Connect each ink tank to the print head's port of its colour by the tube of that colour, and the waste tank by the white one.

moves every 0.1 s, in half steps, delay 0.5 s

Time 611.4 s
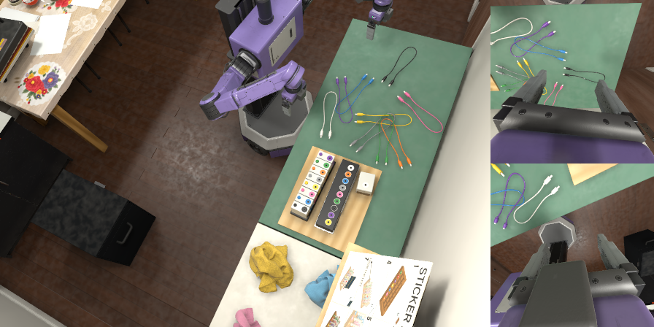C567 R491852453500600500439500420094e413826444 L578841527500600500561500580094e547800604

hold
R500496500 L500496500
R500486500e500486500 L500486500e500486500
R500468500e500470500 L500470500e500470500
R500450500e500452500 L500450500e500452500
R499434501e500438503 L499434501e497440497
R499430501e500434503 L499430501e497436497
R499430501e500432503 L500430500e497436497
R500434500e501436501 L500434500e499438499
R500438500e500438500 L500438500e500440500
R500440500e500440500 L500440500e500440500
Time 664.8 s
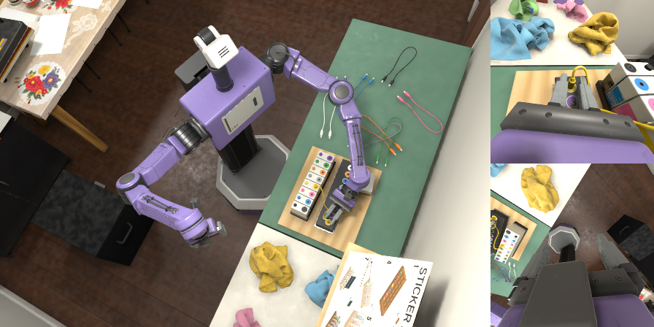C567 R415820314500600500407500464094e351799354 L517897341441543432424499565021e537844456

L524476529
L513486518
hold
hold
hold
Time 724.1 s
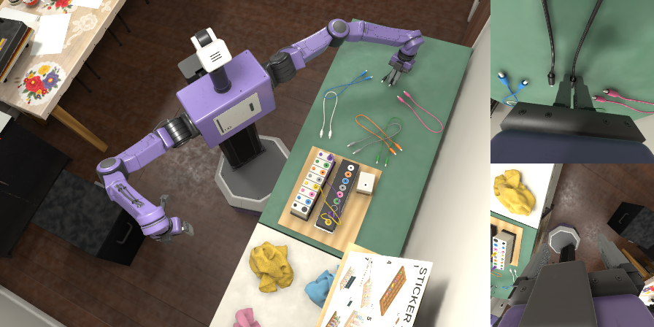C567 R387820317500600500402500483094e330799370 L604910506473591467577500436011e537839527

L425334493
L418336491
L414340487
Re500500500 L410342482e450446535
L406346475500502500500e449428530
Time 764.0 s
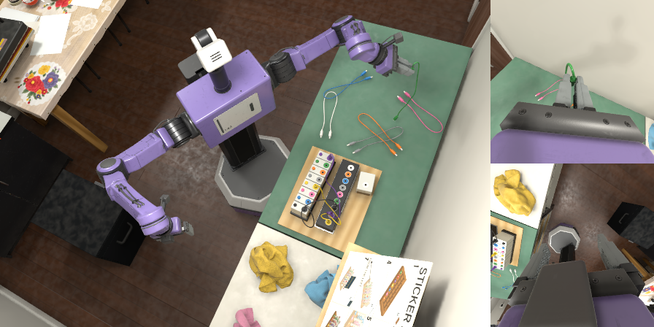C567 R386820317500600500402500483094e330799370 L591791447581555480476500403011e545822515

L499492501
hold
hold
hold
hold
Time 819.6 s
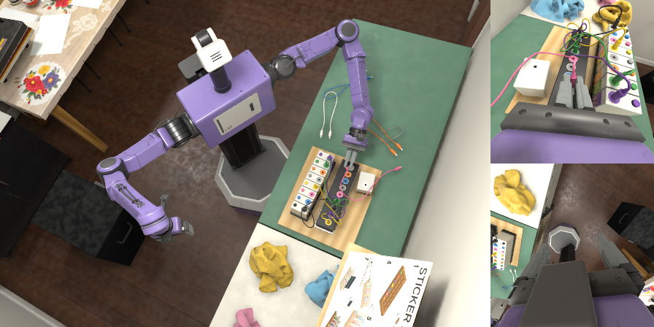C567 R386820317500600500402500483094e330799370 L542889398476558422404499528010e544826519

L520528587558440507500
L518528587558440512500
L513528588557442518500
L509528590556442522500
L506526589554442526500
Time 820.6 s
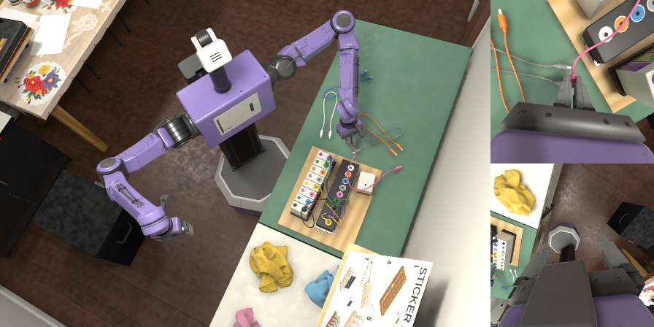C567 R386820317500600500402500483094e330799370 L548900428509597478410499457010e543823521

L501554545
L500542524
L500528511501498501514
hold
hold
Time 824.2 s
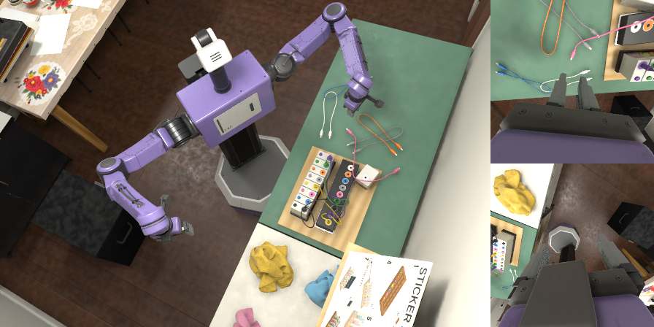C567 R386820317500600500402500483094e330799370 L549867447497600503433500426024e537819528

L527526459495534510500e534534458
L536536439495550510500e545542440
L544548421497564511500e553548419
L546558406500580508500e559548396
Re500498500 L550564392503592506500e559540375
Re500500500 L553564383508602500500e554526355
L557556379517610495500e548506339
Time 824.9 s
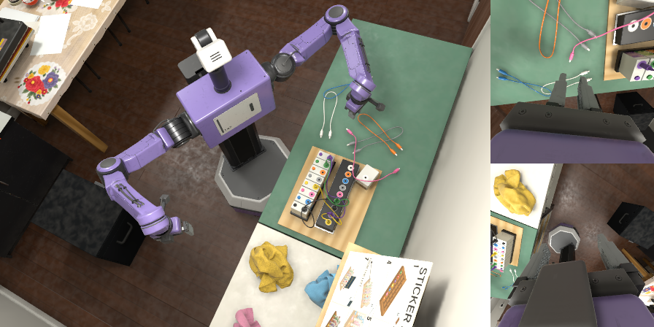C567 R386820317500600500402500483094e330799370 L552869444494600502426497433024e541823524

Re500502500 L564542381526612487500e533486329
Re501500499 L574526386533612480500e517466327
L585508394538606473500e501452333
L596486409542598469500e487440344
L604464424544588468500e476438359
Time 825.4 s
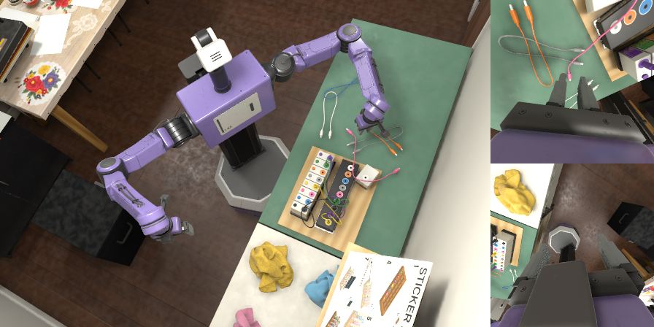C567 R386820317500600500402500483094e330799370 L561880426490599507402492480024e551830501

L604446439545574466500e467434378
L600432452541560468500e464440399
L587428461535546470500e465450421
L568434473526534476500e471458445
L545452483518522484500
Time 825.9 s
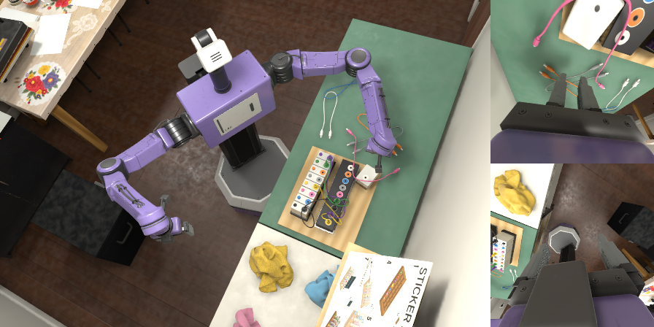C567 R386820317500600500402500483094e330799370 L575884406515595528411500545024e552822470

L524472491
hold
hold
hold
hold
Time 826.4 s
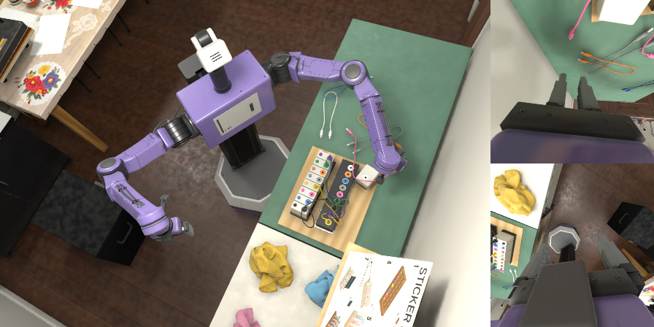C567 R386820317500600500402500483094e330799370 L592872397544580540433500574024e546813455

L500530500
L500564500
L501608501
L501636501
L501644501
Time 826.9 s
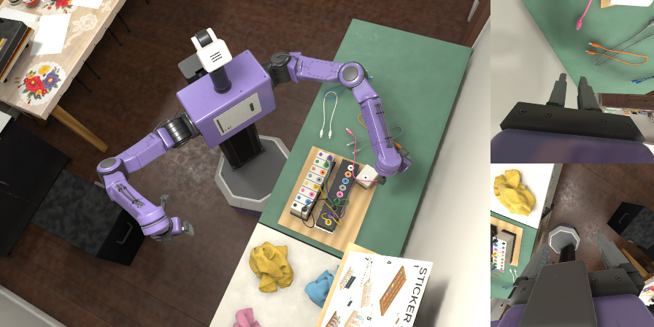C567 R386820317500600500402500483094e330799370 L593870397546579540435500576024e546812454

L499634501
L499606501499500499500
L497576500
L499548501
L500528500
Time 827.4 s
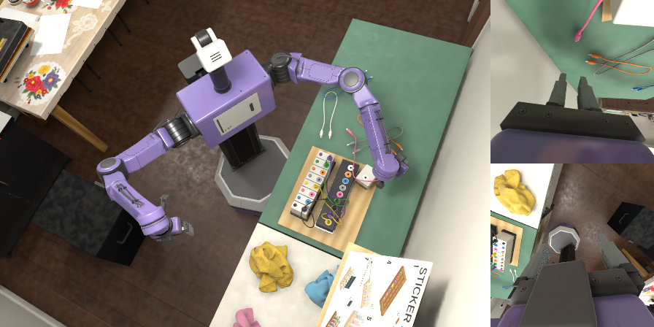C567 R386820317500600500402500483094e330799370 L594890397546579541435499576024e546821452

hold
L500506500
hold
hold
hold
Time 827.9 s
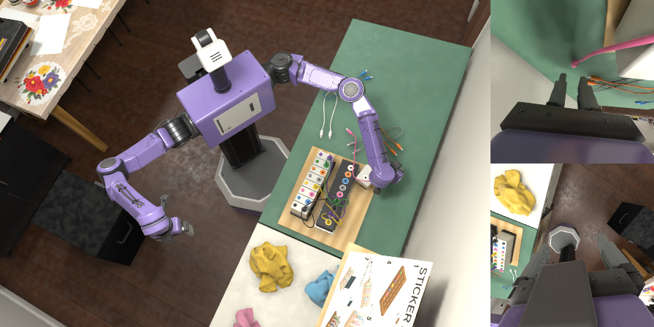C567 R386820317500600500402500483094e330799370 L593903397547579541434500575024e546829449

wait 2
L500518500485504519500
L500534500470508536500
L499546501460510551500
L500544503458510552500
L500534500467508538500
L501522499
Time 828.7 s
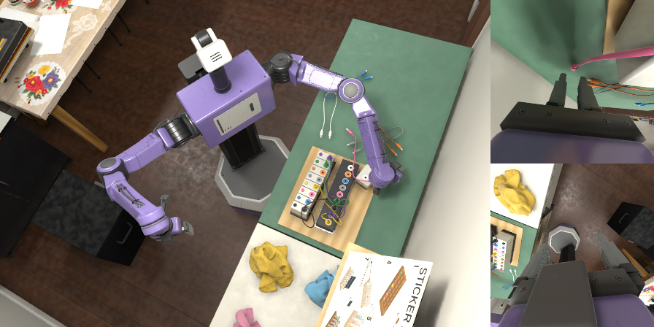C567 R386820317500600500402500483094e330799370 L593904397547579540435500576024e546829450

L499514499
L499506499496500504475
hold
hold
hold
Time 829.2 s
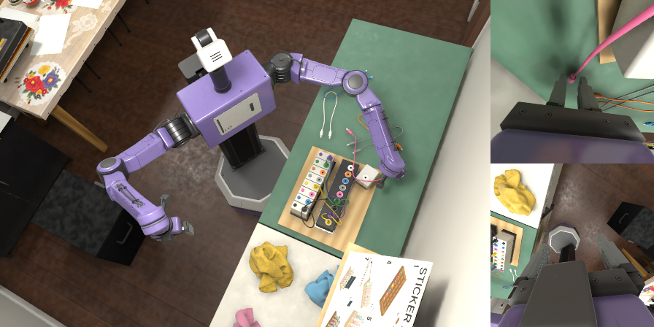C567 R387820317500600500402500483094e330799370 L593911397524595519439500579024e550833461

hold
hold
hold
hold
L501502501
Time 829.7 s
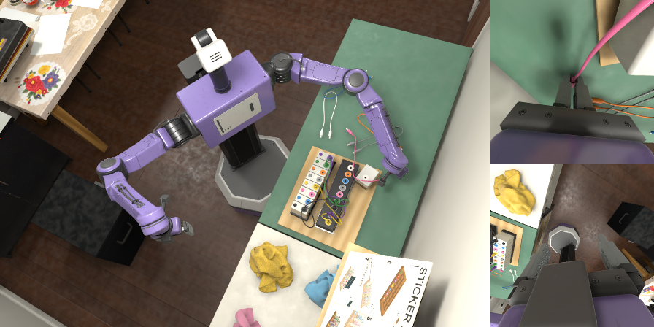C567 R386820317500600500402500483094e330799370 L593912397522596516439500579011e550833461

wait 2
L500470503e504490510
L503436506e506474521
L505390517497500500500e514458544
L507358534494498500500
L512346557489496502500
L517344577483494502500
L522352594477494505500
L525358607473492503500
L525362613470490503500
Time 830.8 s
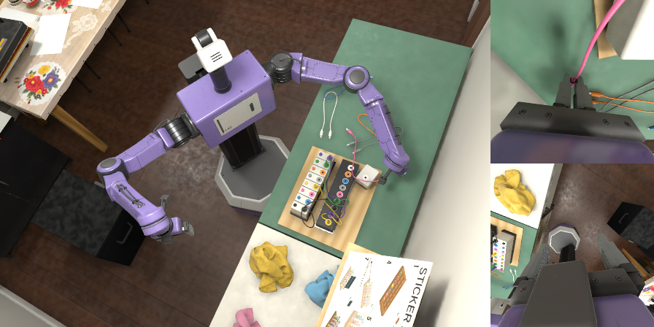C567 R387820317500600500402500483094e330799369 L594900399522596515439501579011e552829467

L525362616470490503500
L525362616470488503500
L528364616472488502500
L528364616472488502500
L529364617473488503500
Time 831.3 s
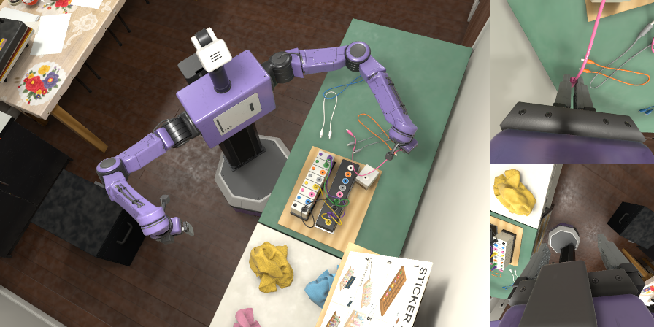C567 R386820317500600500402500483094e330799369 L597875413521598504437510577011e553821491

L528364619473486503500
L528364619473486503500
L528364619474486505500
L528364616474486505500
L529362617476484506500
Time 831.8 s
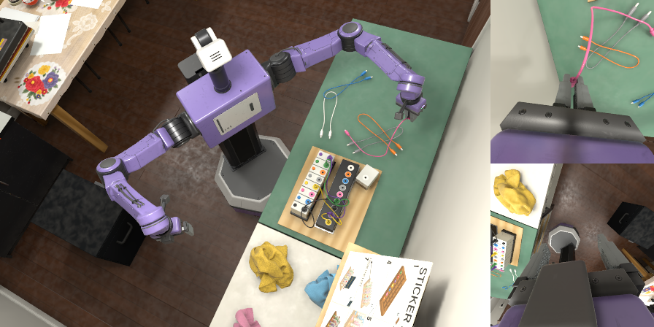C567 R386820317500600500402500483094e330799369 L603847436520597485431525568011e548823510

L527364611476484506500
L525376586479486506500
L520392555480486505500
L514416527486490505500
L511440512490492504500
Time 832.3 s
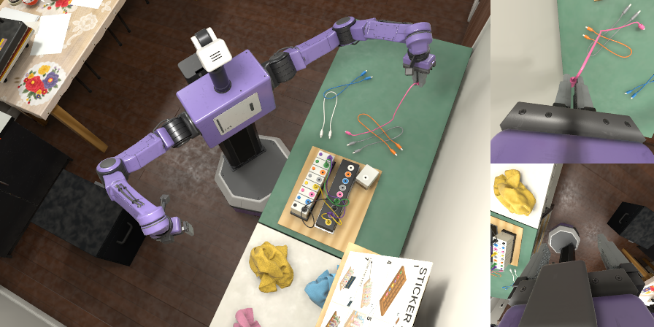C567 R386820317500600500402500483094e330799369 L607824455520594472425533557011e546823515

L504464504
L503482503497498500500
hold
hold
hold
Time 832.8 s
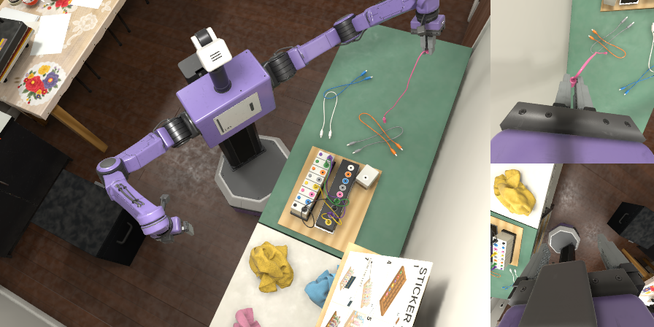C567 R386820317500600500402500483094e330799370 L611804469519590461419537546011e547814510

hold
hold
hold
hold
hold
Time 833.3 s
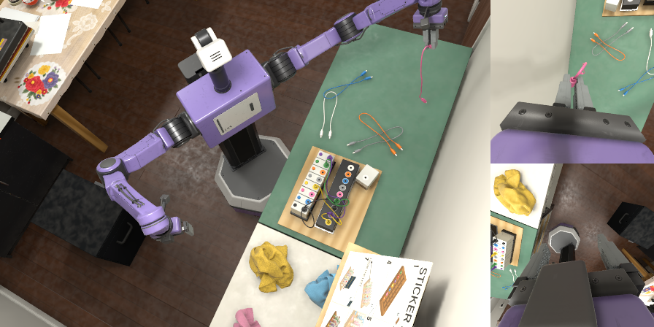C567 R386820317500600500402500483094e330799370 L612801469519590460419537545011e547812509

hold
hold
hold
hold
hold
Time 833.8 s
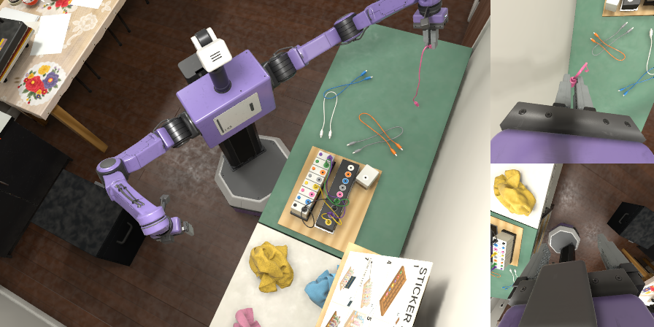C567 R386820317500600500402500483094e330799370 L612801469519590460419537545011e547812509

hold
hold
hold
hold
hold
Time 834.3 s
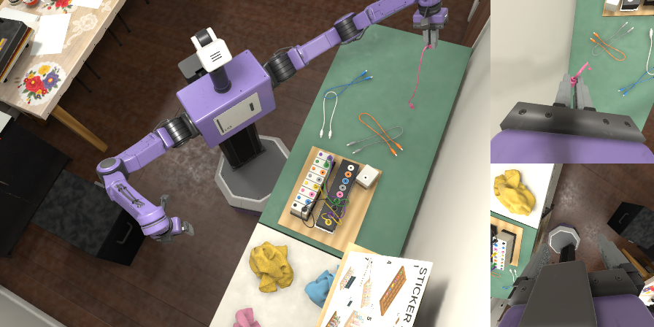C567 R386820317500600500402500483094e330799370 L612801469519590460419537545011e547812509

hold
hold
hold
hold
hold
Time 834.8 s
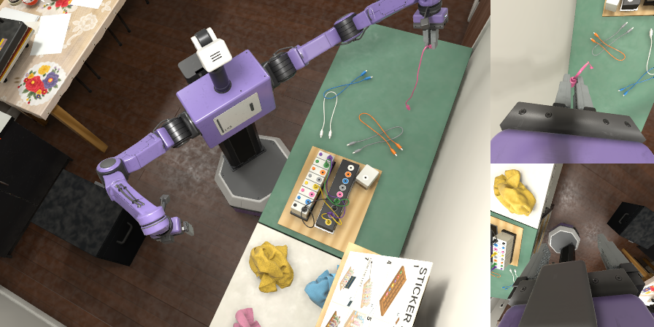C567 R386820317500600500402500483094e330799369 L612801469519590460419537545011e547812509

hold
hold
hold
hold
hold
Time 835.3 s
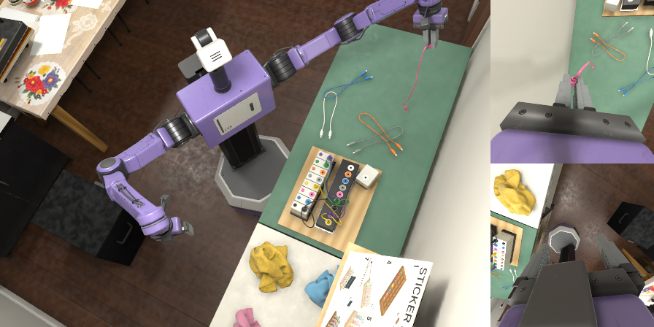C567 R386820317500600500402500483094e330799369 L612801469519590460419537545011e547812509

hold
hold
hold
hold
hold
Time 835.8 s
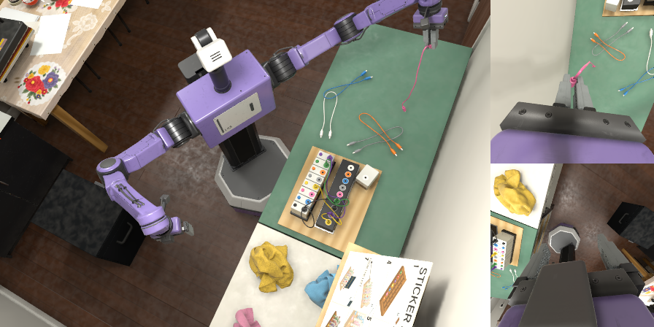C567 R386820317500600500402500483094e330799369 L612801469519590460419537545011e547812509

hold
hold
hold
hold
hold
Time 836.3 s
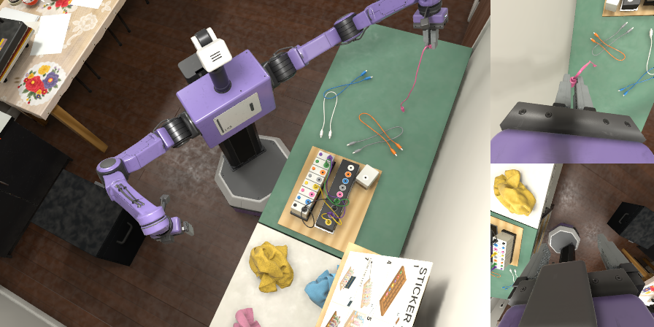C567 R386820317500600500402500483094e330799369 L612801469519590460419537545011e547812509

hold
hold
hold
hold
hold
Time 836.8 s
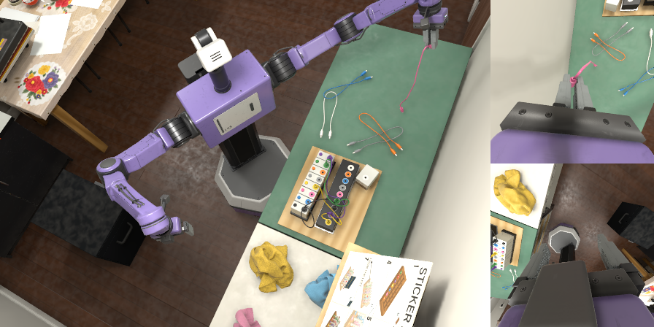C567 R386820317500600500402500483094e330799369 L612801469519590460419537545011e547812509

hold
hold
hold
L497498470
L493496436
